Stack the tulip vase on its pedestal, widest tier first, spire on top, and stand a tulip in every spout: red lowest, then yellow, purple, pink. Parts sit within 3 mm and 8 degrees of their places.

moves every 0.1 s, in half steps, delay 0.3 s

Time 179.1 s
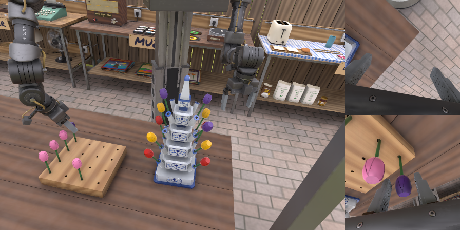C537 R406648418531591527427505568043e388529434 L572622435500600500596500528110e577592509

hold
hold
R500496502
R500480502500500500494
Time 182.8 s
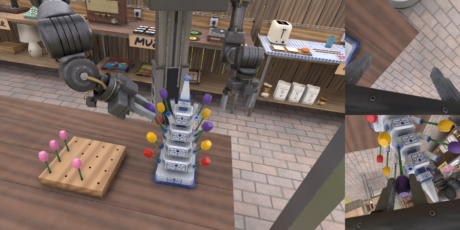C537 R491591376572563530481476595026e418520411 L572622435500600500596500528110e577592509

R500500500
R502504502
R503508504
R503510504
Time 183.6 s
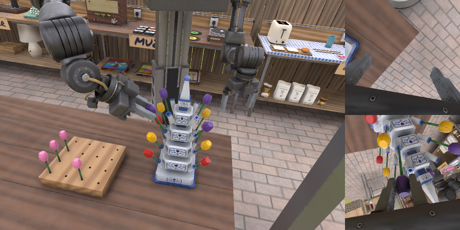C537 R491592376572563530481476595026e418521411 L572622435500600500596500528110e577592509

hold
R500500500
hold
hold
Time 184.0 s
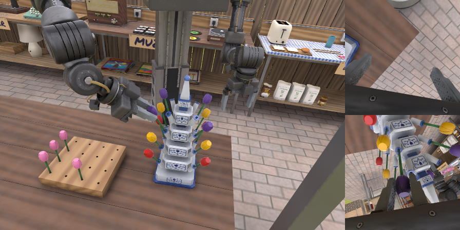C537 R492594377572563530481476595026e419522411 L572622435500600500596500528110e577592509

R504506503
R507518507
R511526510
R513530510
R511526510
R509520507500500500517
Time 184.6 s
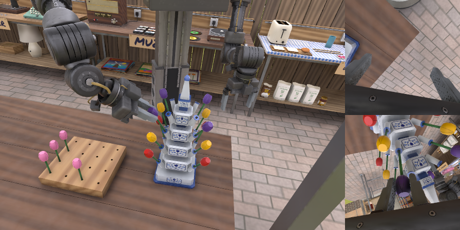C537 R492595377572563530481476595026e419523411 L572622435500600500596500528110e577592509

R503510504
R502504502
hold
hold
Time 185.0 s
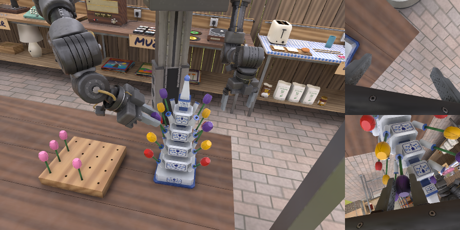C537 R495601379572563530481476595026e421527412 L572622435500600500596500528110e577592509

R491486495
R476466487
R447466475496504503500
R421486469493510509500
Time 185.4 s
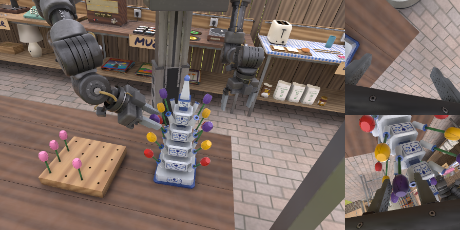C537 R494600379572563530481476595043e420527412 L572623435500600500596500528110e577592509

R401522469490516515500e447484519
R398554476489520519500
R401574483489520521500
R399578485487518520500
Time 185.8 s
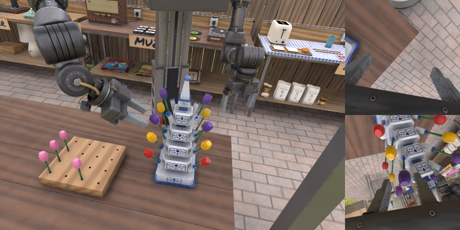C537 R483597374570567525486479597043e416522413 L572623435500600500596500528110e577592509

R397576488487518520500
R394572492487518519500
R391566498487518519500
R387562499485518520500
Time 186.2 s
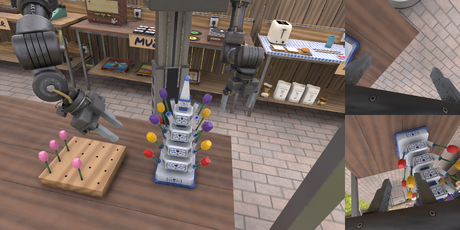C537 R463611371563577511501486599043e407524418 L572622435500600500596500528110e577592509

R391562500485518522500
R399566501485516520500
R425564502490512515500
R458560500493508509500
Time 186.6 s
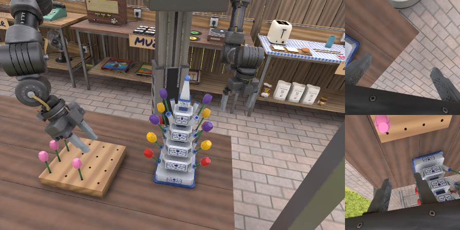C537 R439625371551586495516497599043e396529427 L572622435500600500596500528110e577592509

R488542498
hold
hold
R500498500
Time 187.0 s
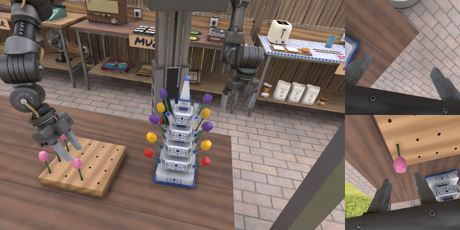C537 R429636371544589487522503598043e395533430 L572622435500600500596500528110e577592509

hold
R500506500
R502526500
R504546499
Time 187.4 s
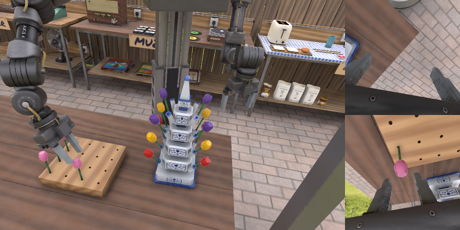C537 R429637371544589487522503598043e396535429 L572622435500600500596500528110e577592509

R504552499
R502544498
R500526500
hold
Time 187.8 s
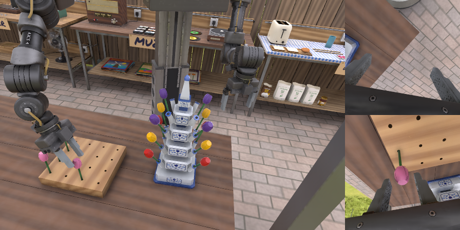C537 R429643371544589487522503598043e399538429 L572622435500600500596500528110e577592509

hold
R500498500500500502479
hold
hold
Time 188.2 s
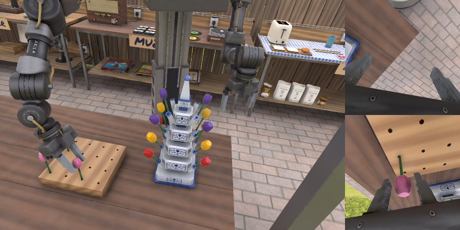C537 R429648370544589487522503598043e404543428 L572622435500600500596500528110e577592509

hold
hold
hold
R500496502500500500494
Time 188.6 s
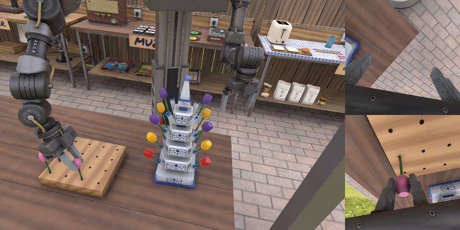C537 R429648370543589487522503598026e404542428 L572622435500600500596500528110e577592509

R500476502
R498452502e463458503
R497426504e449440507
R499410506502500498500e446434513
R503394506e446430515
R509384507502496498500
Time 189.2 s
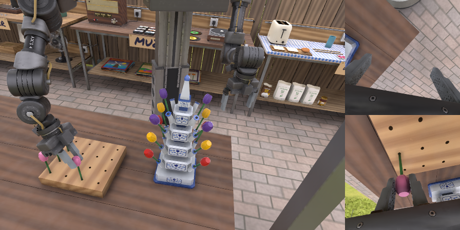C537 R429643370543589487522504597026e400539428 L572623435500600500596500528110e577592509

R523382511504494499500
R536384517506490499500
R554392521508486499500
R569402525510482499500
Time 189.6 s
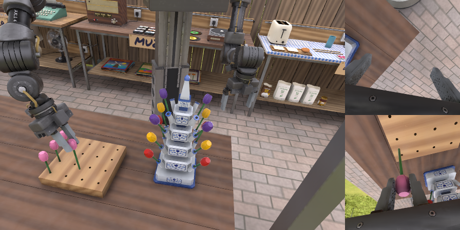C537 R429624372544589488522503598026e389525431 L572622435500600500596500528110e577592509

R585420527512480500500
R597432531514478498500
R604438534514476498500e544476455
R606442536512474500500
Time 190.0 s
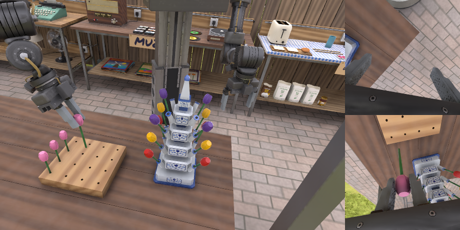C537 R438602375545589495514499599026e386515432 L572622435500600500596500528110e577592509

R606444540508472501500
R603446544506472501500
R601446546502472502500
R599446547499474504500
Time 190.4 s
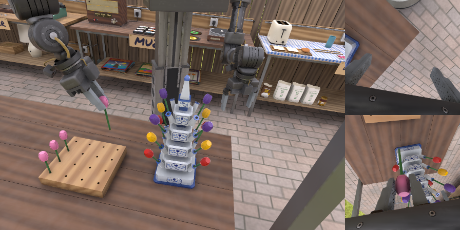C537 R458590381545589510498490599026e393510424 L572623435500600500596500528110e577592509

R598448549495474505500
R598448549491474507500e568456463
R596452551487476510500e574444461
R596452551484476512500e588438463
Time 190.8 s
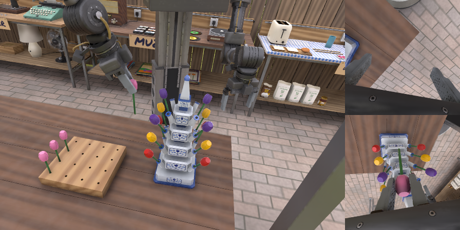C537 R478579390540590519480488597026e404507416 L572622435500600500596500528110e577592509

R596458553482480514500e597436467
R596460551478482515500e613432471
R598466549476488517500e630422479
R603468546476492517500e648418492
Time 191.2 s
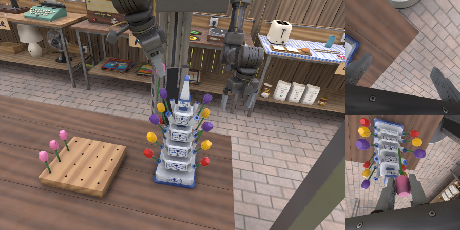C537 R497570400531593518464494593026e418498409 L572623435500600500596500528110e577593509

R605472542478496517500e660414507
R608478539480500517500e669424522
R607490532481504520500e676432540
R596510523481508520500e664464544
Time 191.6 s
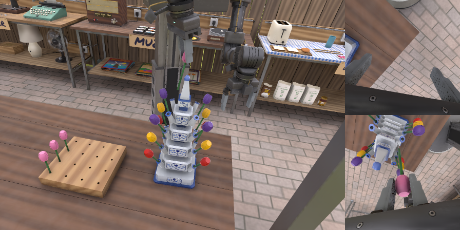C537 R516563409519598505456504590026e443483404 L572623435500600500596500528110e577592509

R556546505486506514500e611508527
R516572488491504507500
R488570480
R480550481
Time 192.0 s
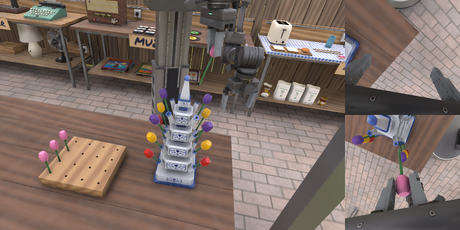C537 R537561415505600492457510590026e477470410 L572622435500600500596500528110e577592509

R485526490500500500500
R494512497
hold
hold
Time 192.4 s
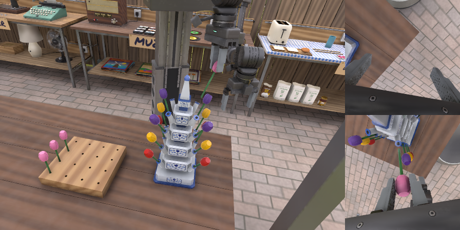C537 R538573412502599488458512590026e483478409 L572623435500600500596500528110e577592509

hold
hold
hold
hold
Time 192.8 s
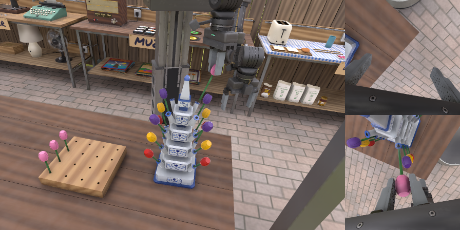C537 R537575412501599487458512590026e483479409 L572622436500600500596500528110e577592509

R500500502
R496504499498500502500
R492508497
R493510495
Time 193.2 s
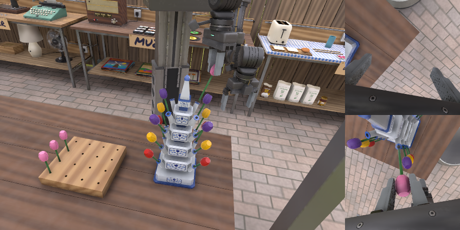C537 R537575412502599488458512590026e483479409 L572622435500600500596500528110e577592509

R495510495
R497510496
R496510497
hold
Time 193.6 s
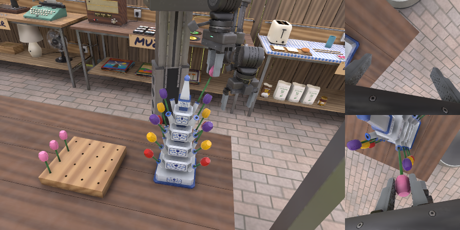C537 R536576411501599487458512590026e483480409 L572622435500600500596500528110e577592509

R498502500
hold
hold
R495510495
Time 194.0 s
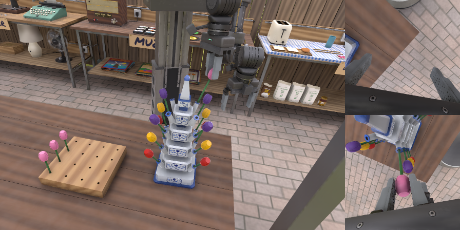C537 R535578411501599487458512590026e482481408 L572622435500600500596500528110e577592509

R491522493
R487530490
R487530490
R489522492
R495516495500500500517
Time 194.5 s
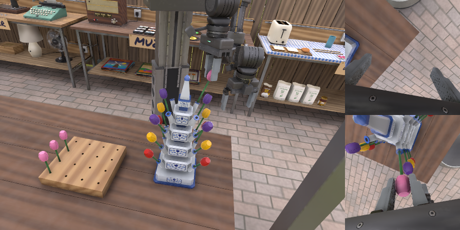C537 R534580410501599487458512590026e481483408 L572622435500600500596500528110e577592509

hold
hold
R498500500
R500496500
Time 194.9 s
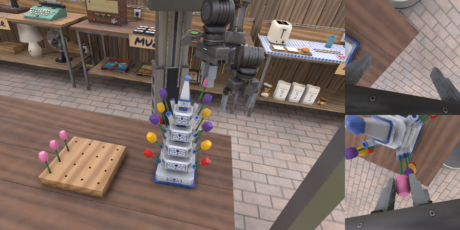C537 R532585408501599487458512590026e480486407 L572622435500600500596500528110e577592509

R503476504
R506450513e503460508
R499424520502500500500e492438511
R483418524506502499500
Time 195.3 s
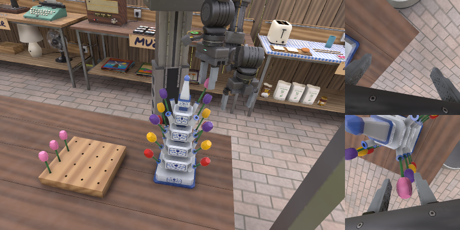C537 R532585408501599487458512590043e480486407 L572623435500600500596500528110e577592509

R447458517513504496500
R416508507517506492500
R397546498519508492500
R396556492519510490500
